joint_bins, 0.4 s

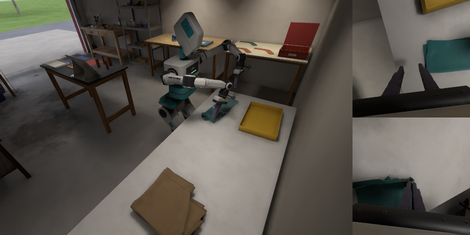R joints 108 24 -117 87 -78 97 -105, 472 -223 53, -13 -40 -91, -28 -86 42, 4. L joints 119 44 -114 98 -70 85 45, 472 237 116, 0 0 -100, -6 -100 0, 46. Torso joints 262. Base. Camera 883 -1229 872, -49 63 -61, 81 58 -5

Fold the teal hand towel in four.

127 116 122 121 123 139 122 0 128 128 128 128 128 128 128 92 128 128 128 128
